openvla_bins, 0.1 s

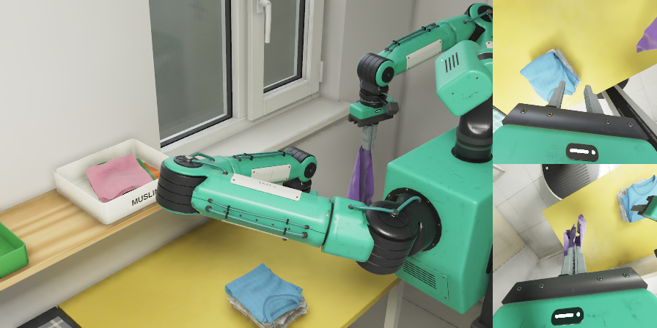R 321 -51 1606, 1 87 49, -86 25 -43, 2. L 123 183 1575, 0 87 48, 100 -1 3, 38. Base. Camera 1907, 0 -87 -49

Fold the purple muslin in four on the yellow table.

128 128 128 128 128 128 0 128 128 128 128 128 128 88 128 128 128
